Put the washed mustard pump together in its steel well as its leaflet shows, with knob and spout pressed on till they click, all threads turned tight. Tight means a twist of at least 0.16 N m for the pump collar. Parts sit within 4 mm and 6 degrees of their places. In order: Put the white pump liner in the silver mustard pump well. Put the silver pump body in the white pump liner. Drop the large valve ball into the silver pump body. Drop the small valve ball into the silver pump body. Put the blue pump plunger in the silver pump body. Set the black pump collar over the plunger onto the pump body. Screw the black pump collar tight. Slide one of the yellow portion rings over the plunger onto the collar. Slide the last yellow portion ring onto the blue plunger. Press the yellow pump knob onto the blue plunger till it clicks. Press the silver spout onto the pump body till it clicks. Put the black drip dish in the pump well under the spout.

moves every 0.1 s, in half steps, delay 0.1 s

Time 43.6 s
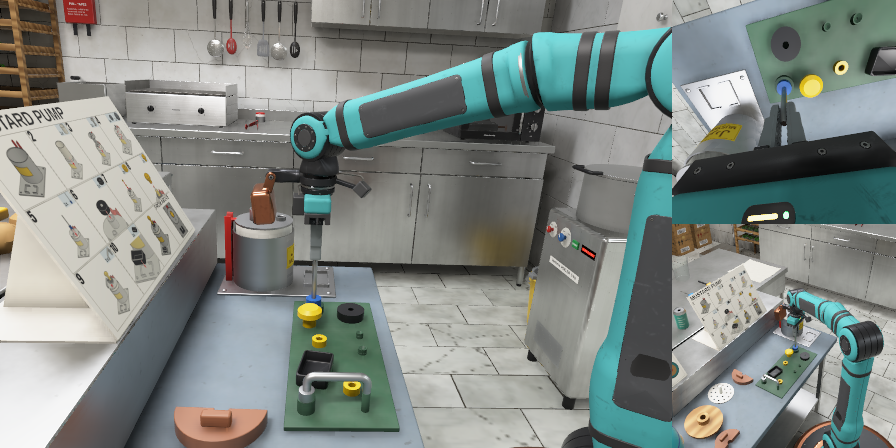C517 R492584464500600500503500400009

R501456498
R502428501
R497402505
R491384513
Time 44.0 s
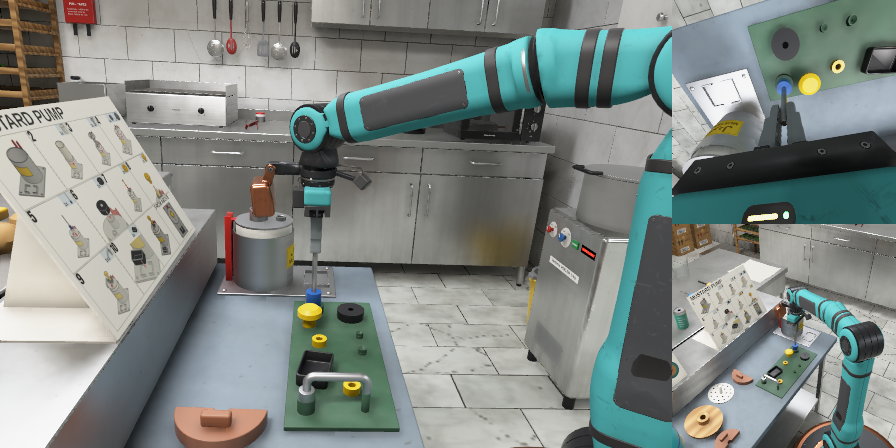C517 R492579464500600500503500400009

R481376526
R469376539
R457386553
R444400566
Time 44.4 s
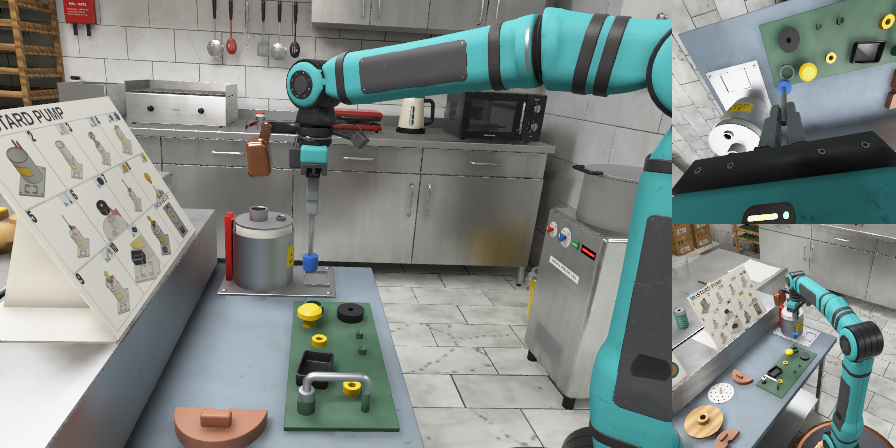C517 R489560467500600500503500400009

R436414578
R428428586
R425438591
R421444594
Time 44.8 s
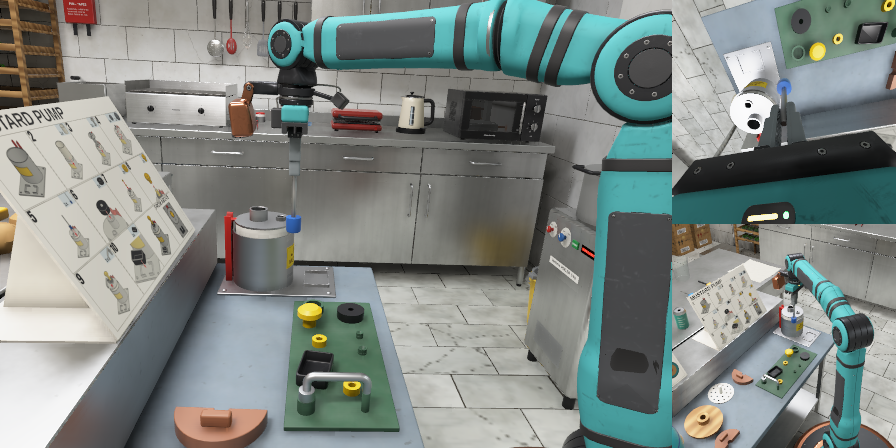C517 R479545479500600500503500400009

R423448593
R428452586
R442460572
R458470552
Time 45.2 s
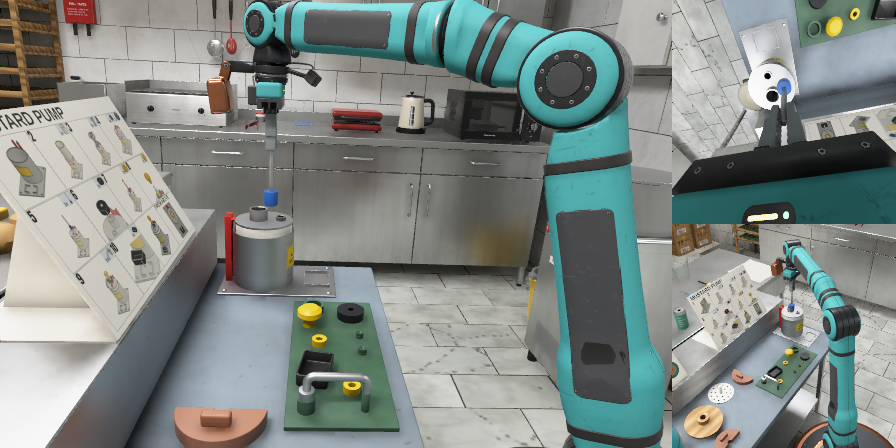C517 R466537494500600500503500400009

R474480531
hold
R496494507
hold
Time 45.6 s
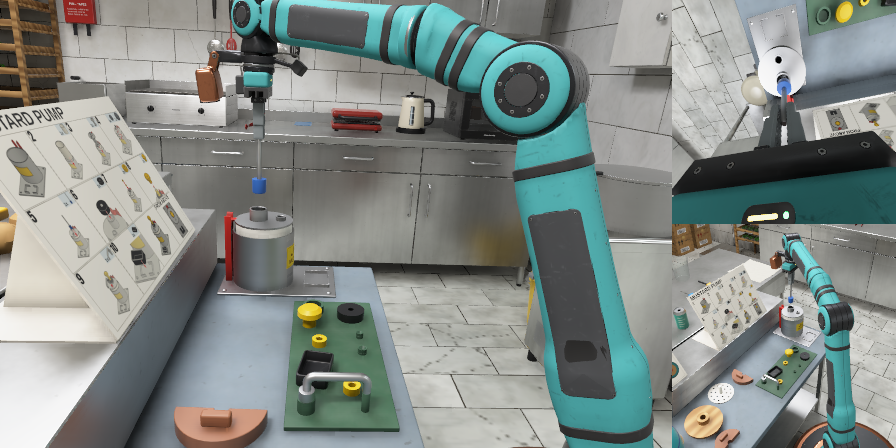C517 R460533501500600500503500400009

R502498501
hold
R504498498
R504506498
R503520499
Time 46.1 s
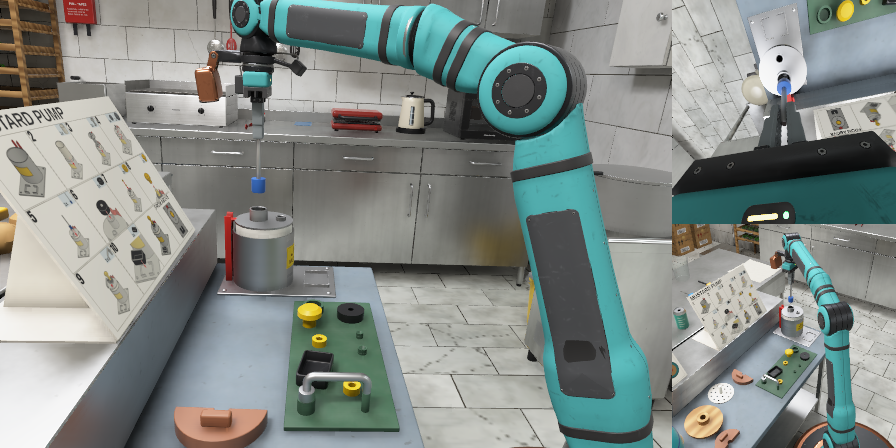C517 R459533501500600500503500400009

R503542499
R503560499
R506568499
R506564499
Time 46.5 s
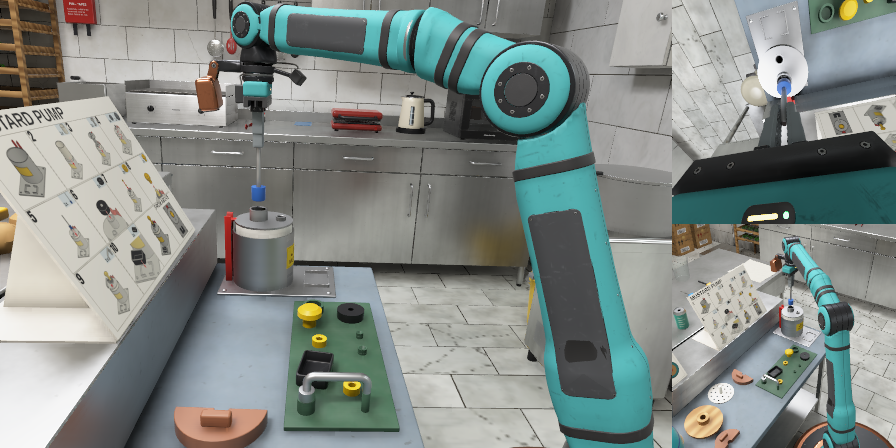C517 R459539502500600500503500400009

R504550498
R503538499
R503536499
R503542499
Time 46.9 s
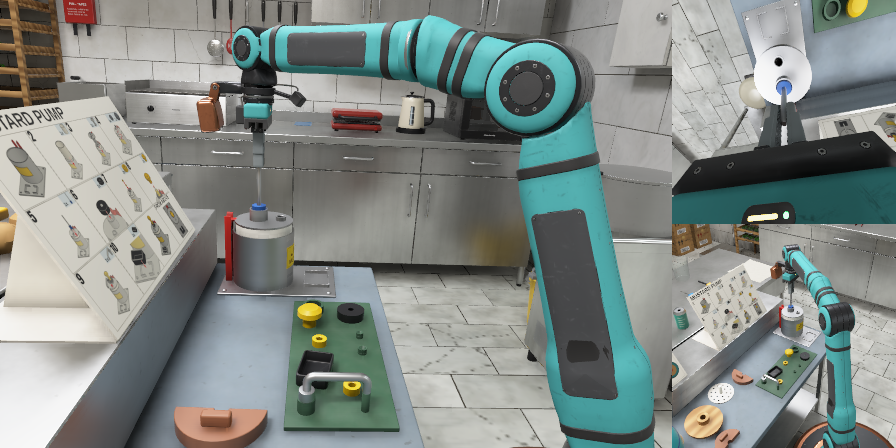C517 R460549502500600500503500400009

R503554499
R503562499
R503564499
R504560498
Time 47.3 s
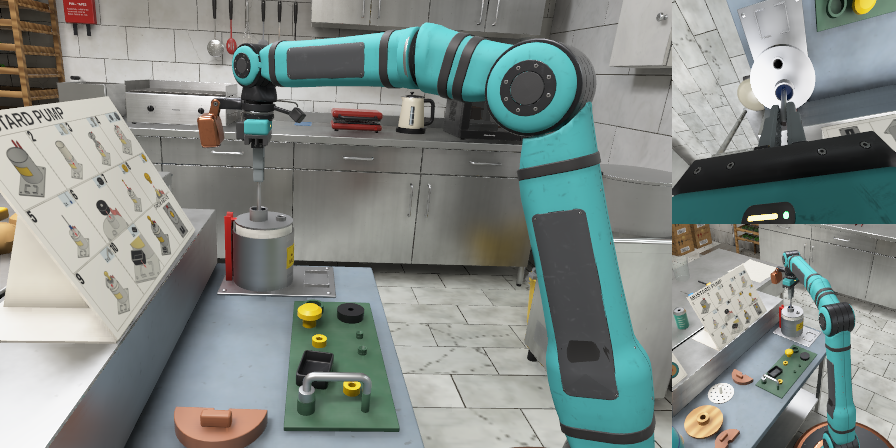C517 R459558502500600500503500400009

R504546498
R503532499
hold
R503506499
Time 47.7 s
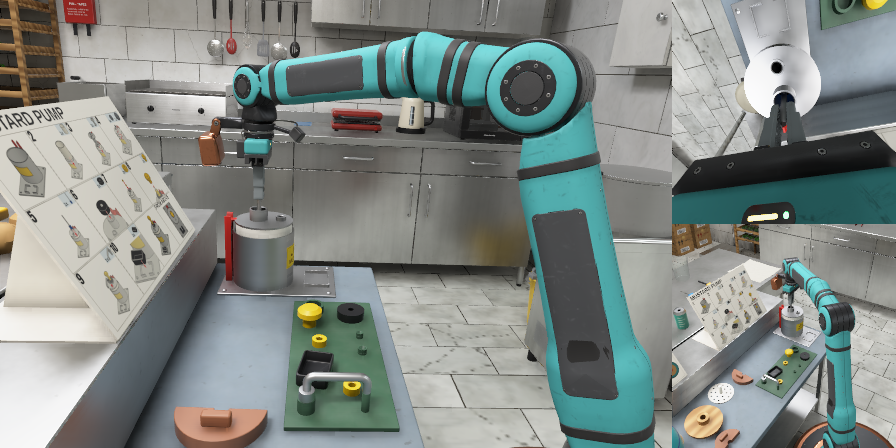C517 R460566502500600500503500400009

hold
hold
hold
R501496498500500500531
hold
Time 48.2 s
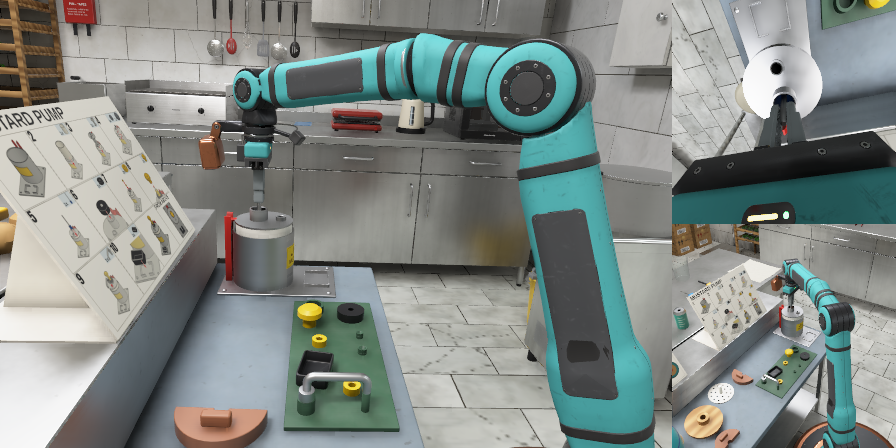C517 R460568502500600500503500400009

hold
hold
hold
hold
R503486499
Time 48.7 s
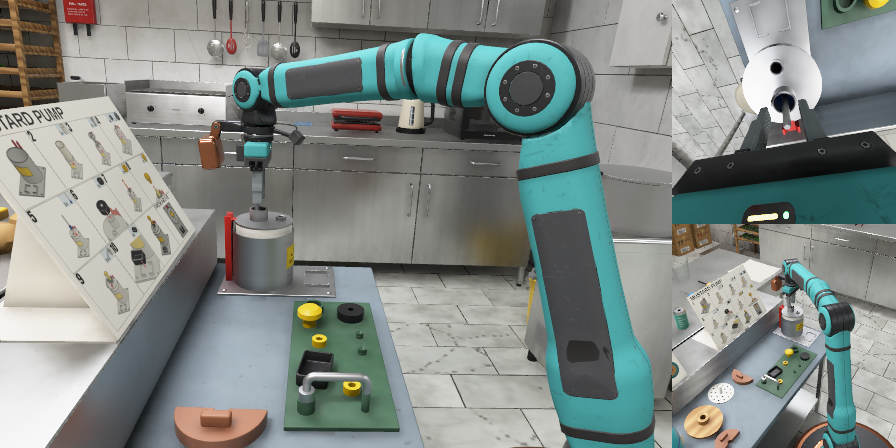C517 R459568502500600500503500400040

R503470499
R504442498502498501500
R511422491502496501530
R533424472500486500500
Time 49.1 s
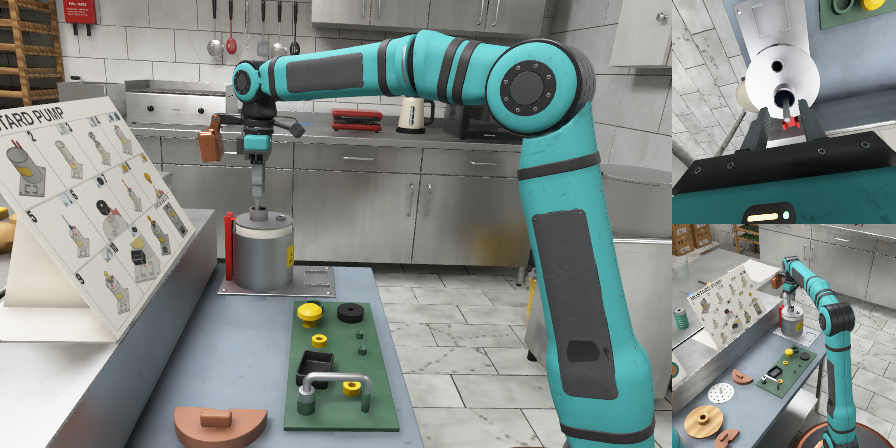C517 R460562502500600500503500400040

R558444452500478500500
R578486437500472500500
R589522427500470500500
R592550424500468500500
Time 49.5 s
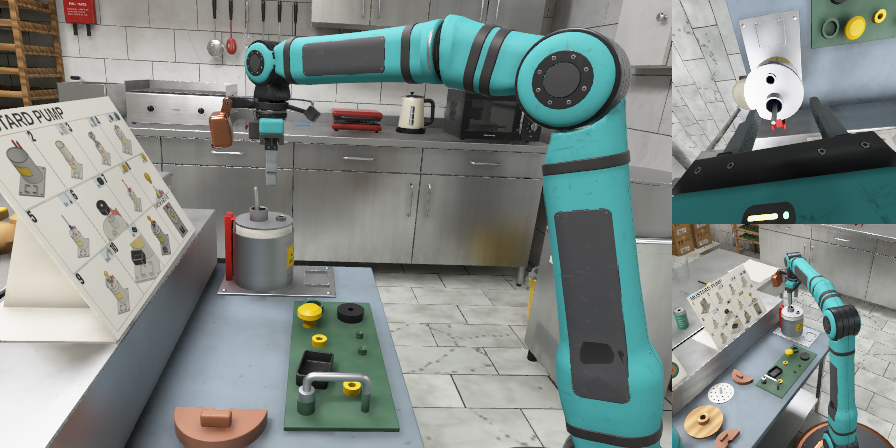C517 R468555494500600500515500401070

R593562422500468500500
R593564422500468500500
R593564422500468500500
R593564422498468499500
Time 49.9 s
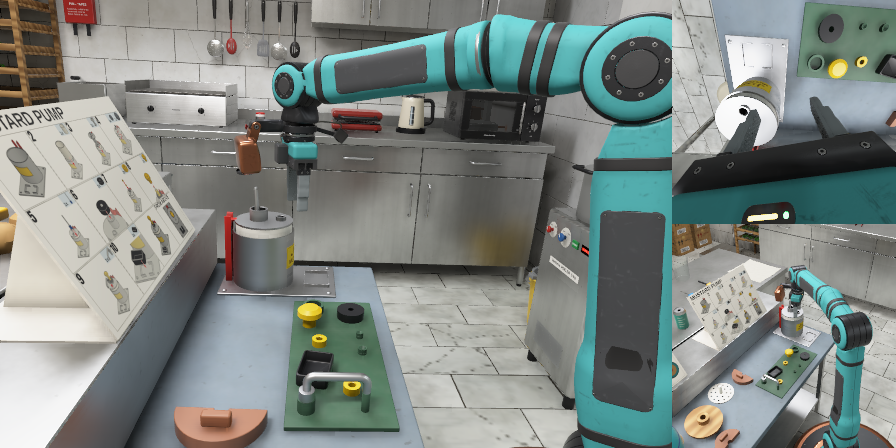C517 R483565482500600501533501406070

R593564422498468499500
R593566422500468500500
R592568424500468500500
R587576428500468500500
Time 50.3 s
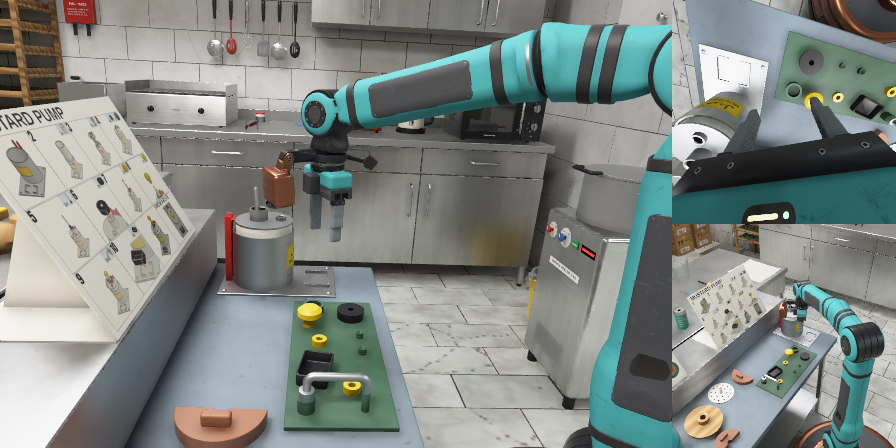C517 R498576469500600501550500413070

R575584437498468499500
R554594455500474500500
R532594473500480500500
R516580487
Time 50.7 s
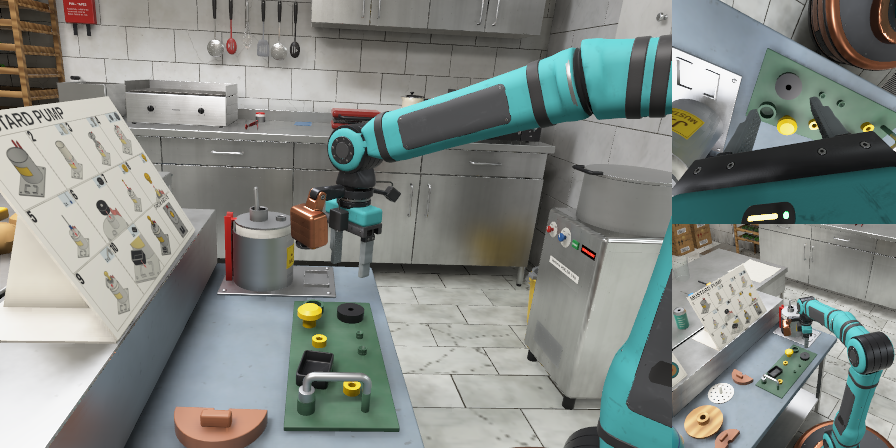C517 R509591460500600501564500423070

R508558496
R504530498
hold
R503502499
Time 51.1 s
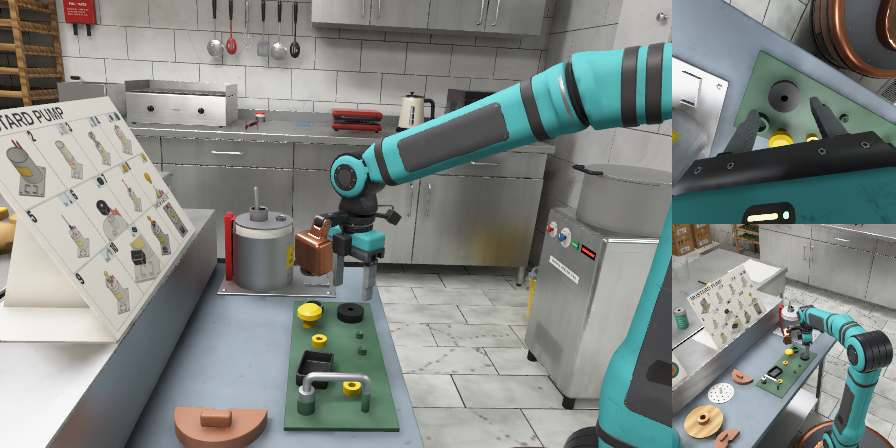C517 R510600459500600500566500425070

hold
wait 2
R501504498
R501514498
R501532498
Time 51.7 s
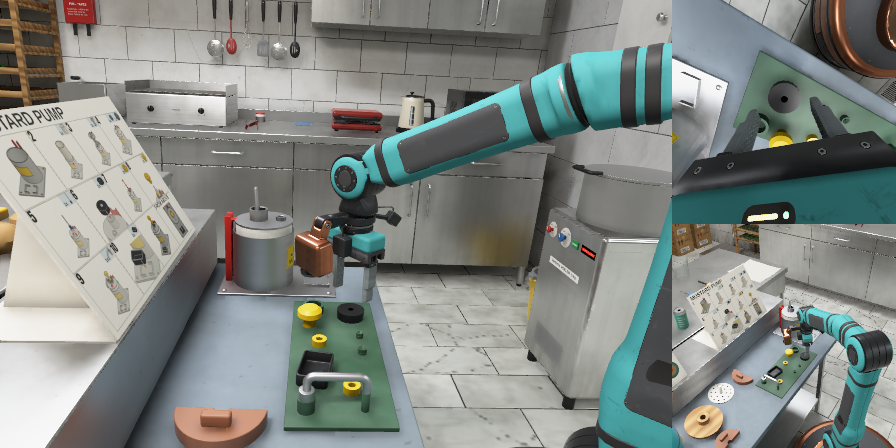C517 R510601459500600500566500425070

R501544498
R503550499
R503546499
R503536499
